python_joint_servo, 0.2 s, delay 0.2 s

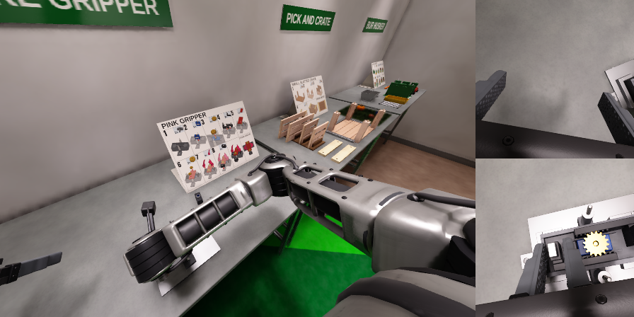R joints 66 7 -99 106 -152 85 92, 397 73 70, 57 14 -81, 23 -97 -1, 20. L joints -2 57 6 132 -122 79 14, 409 296 175, 55 -20 -81, -34 -94 0, 110. Torso joints 439. Base. Camera 118 -37 525, 71 -34 -61, -43 -90 0
right.servo_j([1.155, 0.128, -1.730, 1.859, -2.656, 1.491, 1.600])
right.gripper.move(0.020)
left.servo_j([-0.027, 1.002, 0.111, 2.304, -2.124, 1.383, 0.237])
left.gripper.move(0.110)
torso.move(0.439)
base.move(0.000, 0.000, 0.000)

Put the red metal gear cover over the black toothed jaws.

right.servo_j([1.211, 0.134, -1.692, 1.909, -2.590, 1.541, 1.603])
left.servo_j([-0.029, 1.002, 0.110, 2.304, -2.126, 1.381, 0.236])
